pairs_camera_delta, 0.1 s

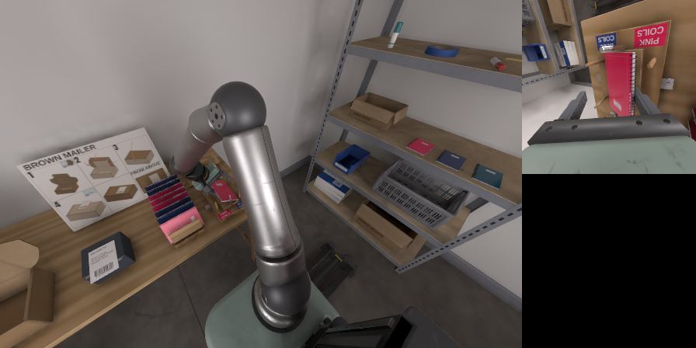R -176 50 772, 40 37 84, -69 72 0, 84. Base. Camera 1489, 0 -69 -72

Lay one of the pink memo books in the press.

position x=+0 y=+0 z=+0 rotation rx=+0.0 ry=+0.0 rz=+0.1 grip=+26 | base forward=+0 left=+0 turn_left=+0.0
